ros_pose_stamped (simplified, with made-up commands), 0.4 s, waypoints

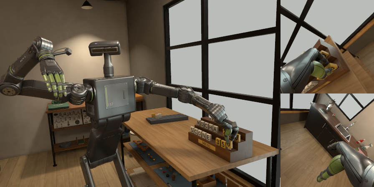R 304 -388 466, 0 0 -100, 100 0 0, 96, tips 15 -12 123, 21 106 124, 4 106 125, -13 107 122, -28 104 102. L 587 407 114, -20 12 -97, -27 -96 -6, 2, tips 15 -33 124, 16 -54 126, 7 -45 63, -10 -43 56, -22 -41 51. Base. Camera 1154 -614 566, -79 59 -15, 61 79 -6
right_pose: {position: {x: 0.3038, y: -0.3880, z: 0.4656}, orientation: {x: -0.707, y: -0.707, z: 0.000, w: 0.001}}
right_gripper: {position: 0.0960}
right_thumb: {thumb_x: 0.0150, thumb_y: -0.0121, thumb_z: 0.1231}
right_index: {index_x: 0.0211, index_y: 0.1057, index_z: 0.1242}
right_middle: {middle_x: 0.0040, middle_y: 0.1063, middle_z: 0.1253}
right_ring: {ring_x: -0.0125, ring_y: 0.1067, ring_z: 0.1216}
right_little: {little_x: -0.0281, little_y: 0.1044, little_z: 0.1022}
left_pose: {position: {x: 0.5873, y: 0.4068, z: 0.1145}, orientation: {x: -0.984, y: 0.134, z: 0.109, w: 0.048}}
left_gripper: {position: 0.0018}
left_thumb: {thumb_x: 0.0155, thumb_y: -0.0327, thumb_z: 0.1244}
left_index: {index_x: 0.0163, index_y: -0.0542, index_z: 0.1258}
left_middle: {middle_x: 0.0067, middle_y: -0.0447, middle_z: 0.0629}
left_ring: {ring_x: -0.0098, ring_y: -0.0429, ring_z: 0.0556}
left_little: {little_x: -0.0219, little_y: -0.0415, little_z: 0.0510}
base: {forward: 0.0000, left: 0.0000, turn_left: 0.000}

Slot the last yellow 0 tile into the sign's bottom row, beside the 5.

right_pose: {position: {x: 0.3037, y: -0.3879, z: 0.4657}, orientation: {x: -0.707, y: -0.707, z: 0.000, w: 0.001}}
right_thumb: {thumb_x: 0.0149, thumb_y: -0.0120, thumb_z: 0.1231}
left_pose: {position: {x: 0.5872, y: 0.4088, z: 0.1049}, orientation: {x: -0.983, y: 0.140, z: 0.110, w: 0.039}}
left_gripper: {position: 0.0005}
left_thumb: {thumb_x: 0.0179, thumb_y: -0.0472, thumb_z: 0.1201}
left_index: {index_x: 0.0190, index_y: -0.0389, index_z: 0.1199}
left_middle: {middle_x: 0.0066, middle_y: -0.0446, middle_z: 0.0627}
left_ring: {ring_x: -0.0099, ring_y: -0.0427, ring_z: 0.0557}
left_little: {little_x: -0.0215, little_y: -0.0415, little_z: 0.0510}
base: {forward: 0.0001, left: 0.0000, turn_left: 0.000}
